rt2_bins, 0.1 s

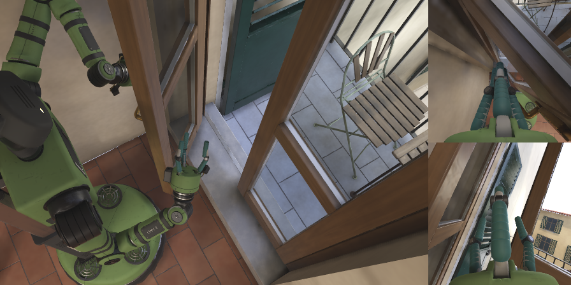R 430 -147 1315, 49 58 66, -2 -74 67, 71. L 463 187 1171, 71 11 -69, 37 -90 24, 4. Camera 235 -517 2384, 22 29 -93, 86 -50 4

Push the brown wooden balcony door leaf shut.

0 129 128 127 131 132 130 78 129 126 128 128 128 126 238
